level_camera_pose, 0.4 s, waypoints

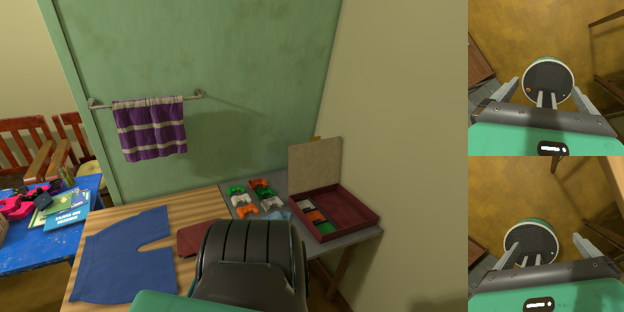R -266 810 180, 0 100 0, 17 0 99, 110. L -293 745 -123, 0 100 0, 17 0 99, 110. Base. Head -80 31. Camera 1629, 0 52 85, 100 0 0
R434702295500600500517500599110 L427686219500600500517500599110 B500500500 E500500

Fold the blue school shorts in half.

B500500351
